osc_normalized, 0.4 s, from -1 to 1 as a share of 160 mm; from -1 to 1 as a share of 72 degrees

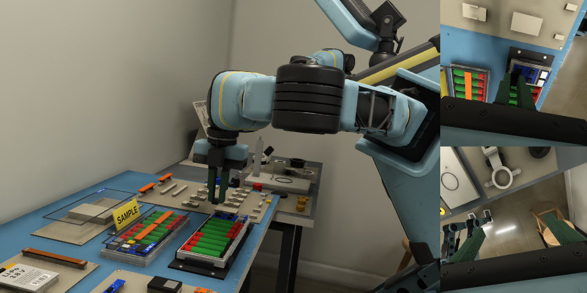R 304 -546 205, 0 0 -100, 0 -100 0, 110. L 415 342 66, 0 0 -100, -99 -12 0, 13. Base. Camera 80 1151 341, 38 -91 -18, -91 -40 9

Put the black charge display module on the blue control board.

[0.000, 0.000, 0.000, 0.000, 0.000, 0.000, -1.00, -0.044, -0.002, -0.074, 0.001, -0.002, 0.018, 0.87, 0.000, 0.000, 0.000]
